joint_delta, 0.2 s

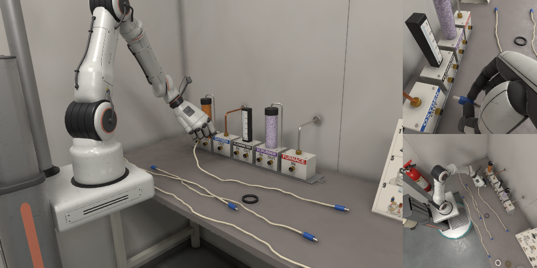R joints -30 20 120 136 -52 13, 609 141 129, 55 19 -82, -1 -97 -23, 0, tips 26 51 154, 26 80 156, 9 64 88, -15 61 79, -31 60 72. Torso joints 506. Base. Camera -276 -924 549, 60 75 -29, 77 -64 -5

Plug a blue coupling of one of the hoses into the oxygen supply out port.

R499573467500504494501t504527485i505476485m500500500r500500499l500500500
